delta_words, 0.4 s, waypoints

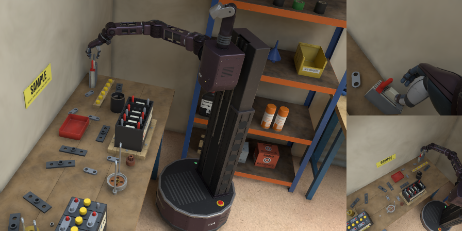R -336 1043 1900, 0 100 0, -100 0 -7, 28, tips 12 19 105, 18 60 106, 3 60 105, -10 60 102, -23 61 92. Base. Camera 2011, 8 59 80, 99 -13 0

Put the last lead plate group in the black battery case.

R left 3 down 53 away 2i500500500m500500500r500500500l499500500 B500500500
